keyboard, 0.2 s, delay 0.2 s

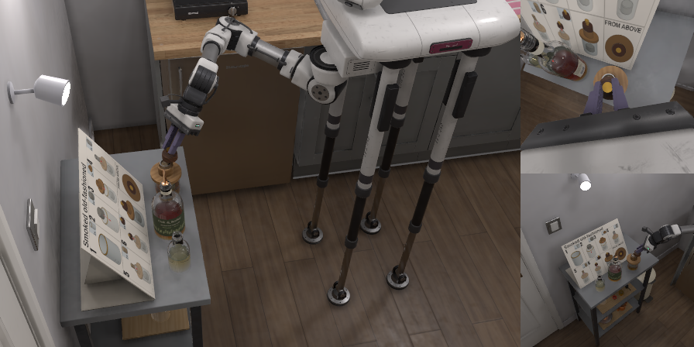R -213 1306 1341, -43 81 -40, -68 0 73, 17. Base. Camera 1488, 3 72 69, 100 -4 0

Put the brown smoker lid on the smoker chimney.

> a2 f2 s2 x4
